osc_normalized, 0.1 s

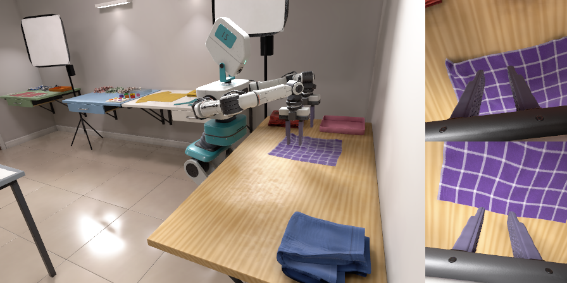R 510 -147 865, 4 0 -100, 100 8 4, 42. L 493 119 864, 5 1 -100, 100 1 5, 42. Base. Camera 862 -1292 1369, -54 75 -38, 83 56 -8

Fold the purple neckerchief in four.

[0.037, -0.003, -0.028, -0.007, 0.019, -0.006, 0.35, 0.029, -0.001, -0.032, -0.014, 0.020, 0.011, 0.35, 0.000, 0.000, 0.000]
